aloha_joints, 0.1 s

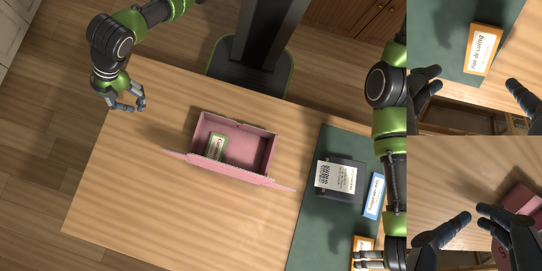R joints 14 5 118 -5 -89 -136, 529 -287 156, 15 36 -92, -62 76 20, 6, tips 0 -12 146, 12 11 146, -12 11 147. L joints 15 41 54 -37 -80 -85, 723 459 107, 27 2 -96, -22 97 -4, 87, tips 0 53 146, 12 -52 146, -12 -52 146. Torso joints 731. Base. Camera 693 -31 933, -18 -6 -98, -31 95 0
[0.270, 0.714, 0.945, -0.654, -1.405, -1.490, 0.69, 0.000, 0.053, 0.146, 0.012, -0.052, 0.146, -0.012, -0.052, 0.146, 0.249, 0.089, 2.053, -0.080, -1.555, -2.366, 0.05, 0.000, -0.012, 0.146, 0.012, 0.011, 0.146, -0.012, 0.011, 0.147, 0.731, 0.000, 0.000, 0.000]

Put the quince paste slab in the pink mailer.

[0.280, 0.708, 0.902, -0.646, -1.329, -1.512, 0.70, 0.000, 0.053, 0.145, 0.012, -0.052, 0.146, -0.012, -0.052, 0.146, 0.248, 0.089, 2.053, -0.081, -1.555, -2.366, 0.05, 0.000, -0.013, 0.146, 0.012, 0.011, 0.146, -0.012, 0.011, 0.146, 0.731, 0.000, 0.000, 0.000]
